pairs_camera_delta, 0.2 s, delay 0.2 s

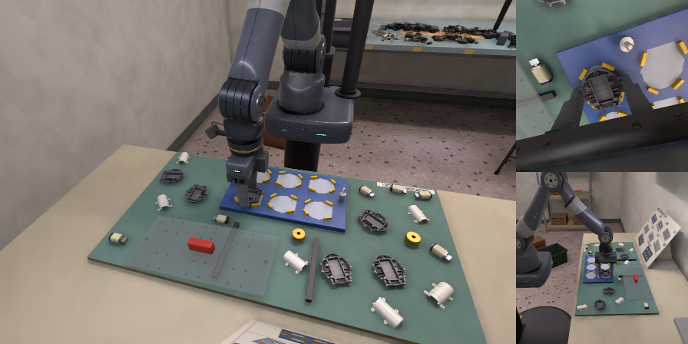R -22 46 632, 3 78 63, 28 -61 74, 53. Base. Camera 476, -3 -77 -63

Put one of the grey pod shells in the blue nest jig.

position x=+0 y=+3 z=+3 grip=-10 | base forward=+0 left=+0 turn_left=+0.0
